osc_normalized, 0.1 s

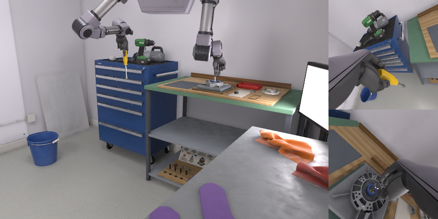R 415 -278 962, 0 0 -100, 97 -26 0, 22, tips 15 28 125, 22 65 125, 5 65 126, -11 40 66, -27 37 59. L 321 363 1089, 0 0 -100, -98 -17 0, 20, tips 15 -28 124, 22 -63 125, 5 -62 125, -12 -43 56, -28 -40 50. Base. Camera -1446 -301 1243, 94 20 -29, 21 -98 1

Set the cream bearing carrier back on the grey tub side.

[-0.016, -0.137, -0.005, 0.003, -0.001, 0.051, 0.21, 0.000, -0.022, 0.000, 0.000, 0.017, 0.000, 0.000, 0.024, 0.000, 0.000, 0.000, 0.000, 0.000, 0.000, 0.000, 0.000, 0.000, 0.000, 0.000, 0.000, 0.000, 0.88, 0.000, 0.000, 0.000, 0.000, 0.000, 0.000, 0.000, 0.000, 0.000, 0.000, 0.000, 0.000, 0.000, 0.000, 0.000, 0.000, 0.000, 0.000]
